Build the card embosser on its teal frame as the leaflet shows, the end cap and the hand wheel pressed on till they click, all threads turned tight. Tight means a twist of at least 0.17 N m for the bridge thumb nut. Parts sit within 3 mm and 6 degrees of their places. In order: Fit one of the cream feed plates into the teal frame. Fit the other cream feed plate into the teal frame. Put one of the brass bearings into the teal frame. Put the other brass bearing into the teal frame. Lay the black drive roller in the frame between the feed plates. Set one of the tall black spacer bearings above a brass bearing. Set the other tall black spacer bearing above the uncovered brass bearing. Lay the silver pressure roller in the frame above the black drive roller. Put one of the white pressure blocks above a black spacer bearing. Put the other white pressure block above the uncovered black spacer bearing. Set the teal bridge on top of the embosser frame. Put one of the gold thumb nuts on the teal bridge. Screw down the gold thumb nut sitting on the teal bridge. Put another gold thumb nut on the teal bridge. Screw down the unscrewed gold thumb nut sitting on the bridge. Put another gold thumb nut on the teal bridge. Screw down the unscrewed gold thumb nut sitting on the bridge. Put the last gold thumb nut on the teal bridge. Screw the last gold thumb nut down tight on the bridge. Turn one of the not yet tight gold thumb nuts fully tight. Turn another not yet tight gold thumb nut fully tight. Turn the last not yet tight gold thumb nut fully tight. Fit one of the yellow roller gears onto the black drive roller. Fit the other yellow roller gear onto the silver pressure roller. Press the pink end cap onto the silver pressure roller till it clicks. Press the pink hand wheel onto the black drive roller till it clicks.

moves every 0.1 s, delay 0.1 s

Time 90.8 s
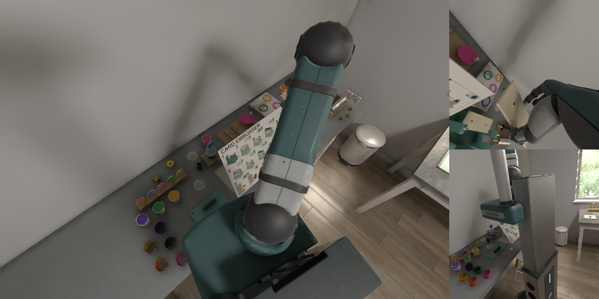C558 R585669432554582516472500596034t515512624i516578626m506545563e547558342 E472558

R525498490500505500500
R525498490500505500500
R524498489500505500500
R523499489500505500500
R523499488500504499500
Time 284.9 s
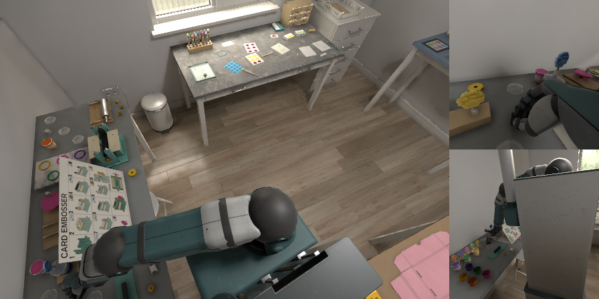C558 R356743240478585452408499540015t515531624i524562625m506562625e441626265 E472558

R500480500
R500475500
R501475500
R500474500
R500474500
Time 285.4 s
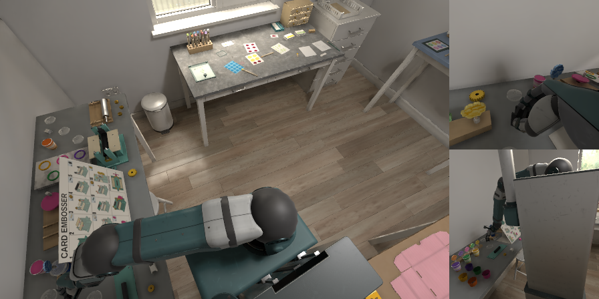C558 R356733240478585452408498540015t515531624i524562625m506562625e440613265 E472558

R500474500
R500474499
R500474499
R501474499
R501474500
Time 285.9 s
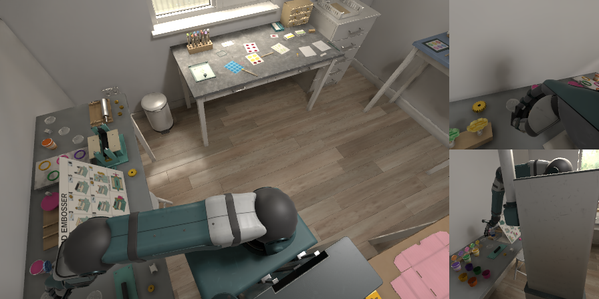C558 R356721240478585452408499540015t515531624i524562625m506562625e440603265 E472558

R500475500
R500475500
R500474499
R500474499
R500474499
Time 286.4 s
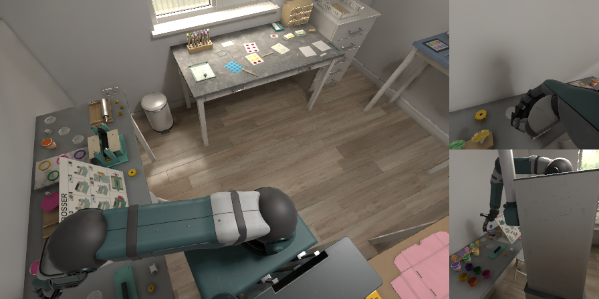C558 R356707240478585452408499540015t515531624i524562625m506562625e443591265 E472558

R501474500
R500474500
R500475500
R500474499
R501474499
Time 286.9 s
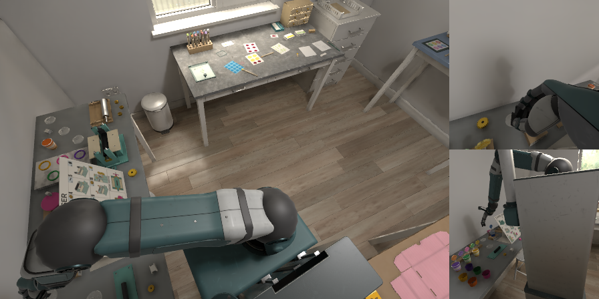C558 R356692240478585452408499540015t515531624i524562625m506562625e447578266 E472558

R500474500
R500475501
R500474502
R500475504500501500500
R499476507
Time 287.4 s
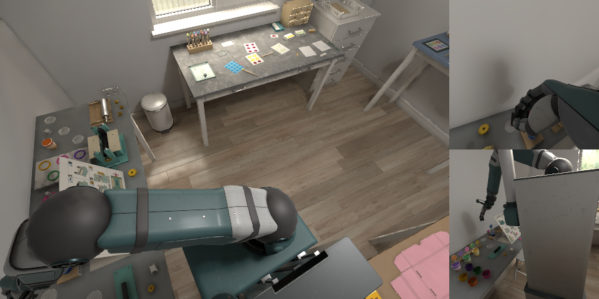C558 R356680240478585452408498540015t515531624i524562625m506562625e451570267 E472558

R498478511500502500500
R498480515500503500500
R498483519500503500500
R498487522500503500500
R498491524500504500500
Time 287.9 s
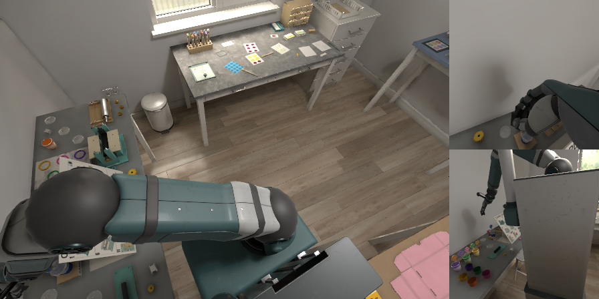C558 R355668248475585453410498544015t515531624i524562625m506562625e456562271 E472558

R498495524500504500500
R498497526500504500500
R499498526500504500500
R499499527500505500500
R500500526500505500500
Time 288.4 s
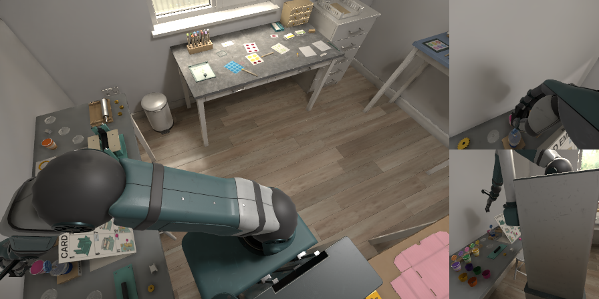C558 R354666260472585455414498551015t515531624i524562625m506562625e456560276 E472558

R500500526500504500500
R500500526500504500500
R501500527500504500500
R501500527500504500500
R502500527500505500500
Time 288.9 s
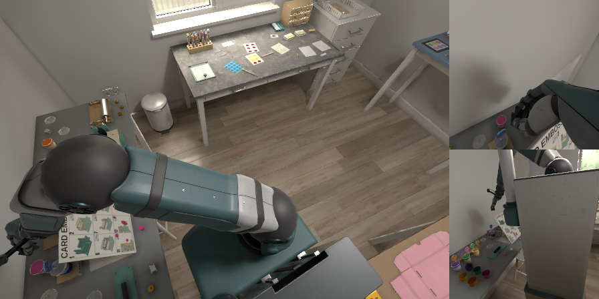C558 R354666273469585457418499557015t515531624i524562625m506562625e456560281 E472558

R502500526500504500500
R503500526500504500500
R503500526500504500500
R503500527500505500500
R504499526500504500500
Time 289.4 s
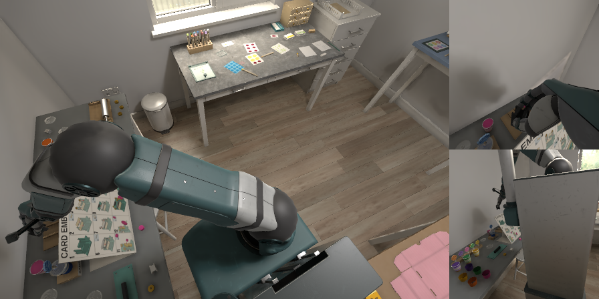C558 R355666288465585460424499564015t515531624i524562625m506562625e457559287 E472558

R504499526500504500500
R505500526500504500500
R505500527500505500500
R505499526500505500500
R506499526500504500500
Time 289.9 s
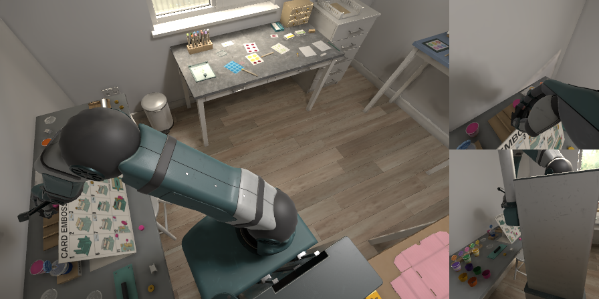C558 R357666302462585463429499571015t515531624i524562625m506562625e458559293 E472558

R507500525501504500500t501514496i498491497
R507500526500504500500
R507500525500505500500
R507500526500505500500
R508500525500504500500
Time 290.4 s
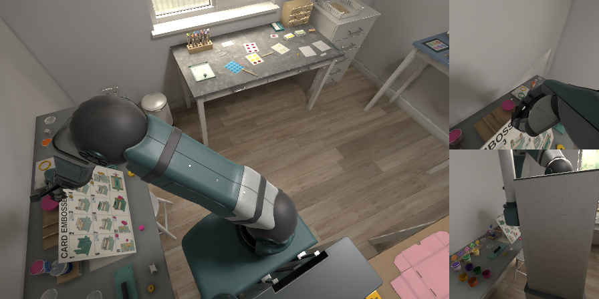C558 R360666315459585466435499576015t515531624i523562625m506562625e460558298 E472558

R509500525500504500500
R509500525500505500500
R509499525500505500500
R510499525500504500500
R510500524501504500500
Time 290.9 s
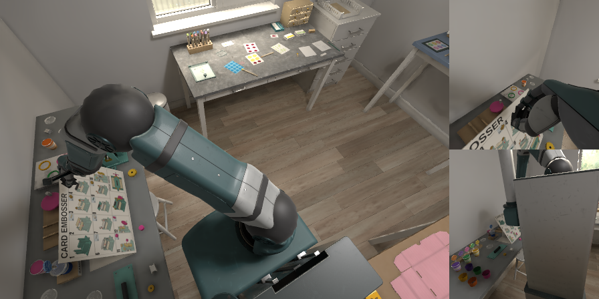C558 R364666326457585469441499581015t515531624i523562625m506562625e462558302 E472558

R510500524500504500500
R511500524500505499500
R512500524500505500500
R512500524500505500500
R512499524500505500500
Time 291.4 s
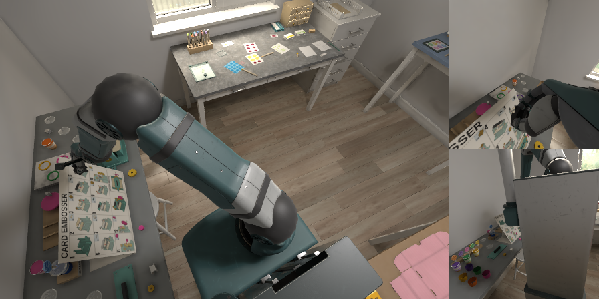C558 R369666339454585473448499585015t515531624i523562625m506562625e464557307 E472558

R512499523501504500500
R513500523501504500500
R513500523500505500500
R514499523500505500500
R514499522500505500500
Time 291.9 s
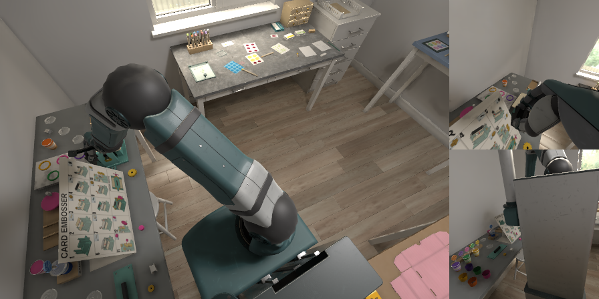C558 R376666352452585477456499590015t515531624i523562625m506562625e467556312 E472558

R514500523500505500500
R514500522500504499500
R515500522500504499500
R516500521500505500500
R517500521500505500500
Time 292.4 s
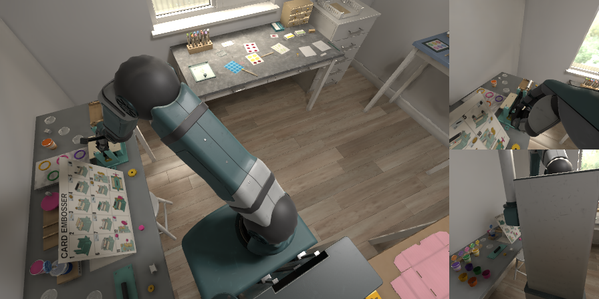C558 R383666362451585481462499593015t515531624i523562625m506562625e470556316 E472558

R516501521501505500500
R516502521501504500500
R516505520500505500500
R515506518500504500500
R510505511500503500500
